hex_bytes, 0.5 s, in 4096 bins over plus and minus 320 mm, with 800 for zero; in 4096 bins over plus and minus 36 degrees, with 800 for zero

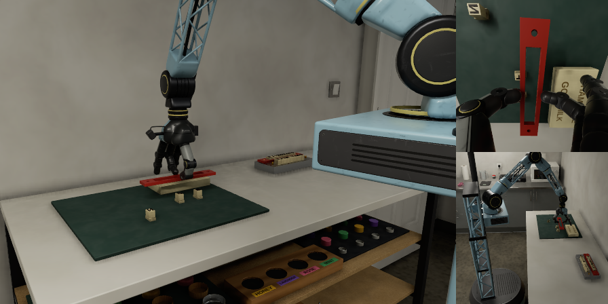R -145 314 1087, 0 100 0, -56 0 83, 34, tips 0 -31 158, 30 100 174, 0 26 160, -30 100 174. Base. Camera 395, 0 21 98, 100 -2 0

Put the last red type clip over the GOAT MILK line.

4D28AA8077FE80D7C9E01800800800800800800800800800800800800800800800
